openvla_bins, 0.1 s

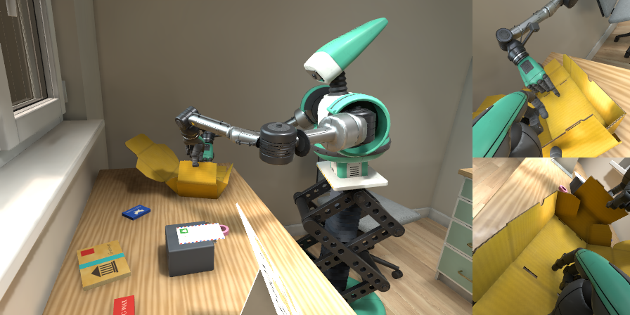R -128 73 1316, -5 95 31, -1 31 -95, 56, tips 15 -2 125, 15 95 125, 6 44 74, -10 40 66, -22 39 59. L -142 29 1089, -4 96 29, -8 29 -95, 29, tips 16 -16 107, 16 -77 107, 6 -44 74, -10 -41 66, -22 -39 60. Base. Camera 495, 5 -95 -31

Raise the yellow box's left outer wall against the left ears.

128 128 128 128 128 128 144 128 128 128 128 128 128 128 128 128 128 128 128 128 128 128 127 129 125 129 128 128 77 128 128 128 128 128 128 128 128 128 128 128 128 128 128 128 128 128 128
